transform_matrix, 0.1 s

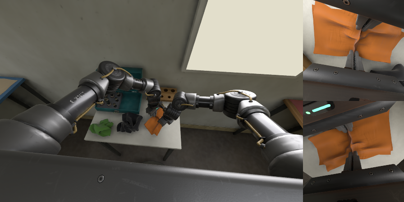R 457 -44 18, 15 19 -97, 77 -64 0, 2. L 507 17 14, -4 -5 -100, -79 62 0, 3. Base. Head 5 55. Camera 121 5 742, 57 5 -82, 9 -100 0
right matrix: 0.618 0.771 0.153 0.457 0.747 -0.636 0.191 -0.044 0.245 -0.003 -0.970 0.018; gripper: 0.002
left matrix: -0.614 -0.788 -0.044 0.507 -0.787 0.615 -0.055 0.017 0.070 0.001 -0.998 0.014; gripper: 0.003
base: 0.000 0.000 0.000
head: 0.086 0.959

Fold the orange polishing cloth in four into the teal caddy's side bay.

right matrix: 0.654 0.749 0.112 0.460 0.737 -0.663 0.131 -0.041 0.172 -0.003 -0.985 0.017; gripper: 0.000
left matrix: -0.614 -0.788 -0.046 0.507 -0.786 0.615 -0.056 0.018 0.073 0.002 -0.997 0.012; gripper: 0.000
head: 0.087 0.959
